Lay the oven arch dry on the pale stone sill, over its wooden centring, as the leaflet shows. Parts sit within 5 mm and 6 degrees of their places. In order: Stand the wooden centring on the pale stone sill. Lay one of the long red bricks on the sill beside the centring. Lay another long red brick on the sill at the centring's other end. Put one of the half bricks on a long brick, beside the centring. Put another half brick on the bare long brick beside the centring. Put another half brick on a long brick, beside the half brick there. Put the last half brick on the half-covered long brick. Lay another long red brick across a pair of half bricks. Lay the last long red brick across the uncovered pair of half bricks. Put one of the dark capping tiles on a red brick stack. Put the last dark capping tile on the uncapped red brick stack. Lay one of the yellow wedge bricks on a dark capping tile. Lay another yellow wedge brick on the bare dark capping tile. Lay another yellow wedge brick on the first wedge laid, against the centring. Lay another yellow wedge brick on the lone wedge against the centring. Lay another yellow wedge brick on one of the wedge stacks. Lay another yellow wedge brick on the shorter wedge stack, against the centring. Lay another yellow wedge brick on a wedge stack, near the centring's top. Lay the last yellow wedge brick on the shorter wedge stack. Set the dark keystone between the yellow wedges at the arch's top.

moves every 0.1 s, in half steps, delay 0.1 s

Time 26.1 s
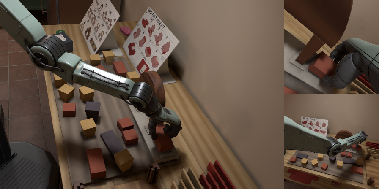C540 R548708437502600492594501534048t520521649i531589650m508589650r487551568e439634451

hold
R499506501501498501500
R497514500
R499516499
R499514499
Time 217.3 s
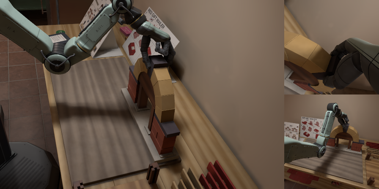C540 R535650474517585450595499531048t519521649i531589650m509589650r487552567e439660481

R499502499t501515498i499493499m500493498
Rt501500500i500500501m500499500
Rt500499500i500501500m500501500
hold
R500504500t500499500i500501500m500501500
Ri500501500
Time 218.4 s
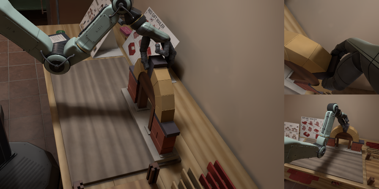C540 R535650474517585450595499531067t519513649i531599650m509599650r487550571e438660481

R500496500r500499506
R500478500r500498505
R499456499
R492436497500498497500
R480428494503496494500
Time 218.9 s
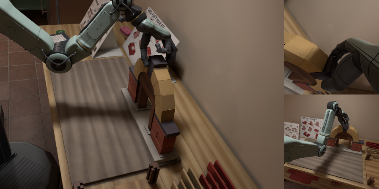C540 R535645474517585450595499531072t519510649i530601650m509601650r487548579e441658482

R459442484506492486500
R440464475507486479500
R431476472507484476500
R431478472507484476500
R432480474507484476500
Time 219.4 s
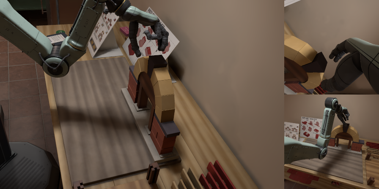C540 R524631470535583457590483540072t519510649i530601650m509601650r487548580e437662476

R437482475509486477500
R451486481506490483500
R466490485503492489500
R482496493503496494500
hold
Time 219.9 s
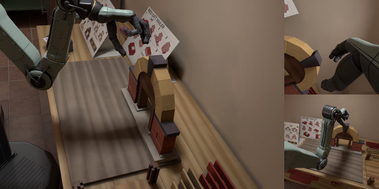C540 R509626465555577467579464549072t519510649i530601650m509601650r487548580e425671467

hold
hold
hold
hold
hold
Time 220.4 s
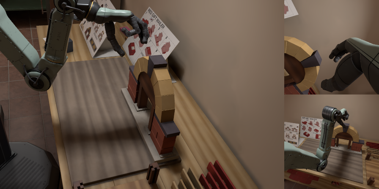C540 R509626465556577468579463549072t519510649i530601650m509601650r487548580e425671467

hold
hold
hold
hold
hold
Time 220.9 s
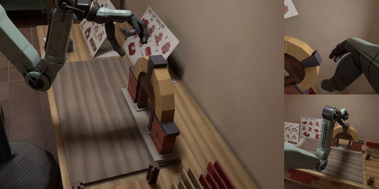C540 R509626465556577468579463549072t519510649i530601650m509601650r487548580e425671467

done
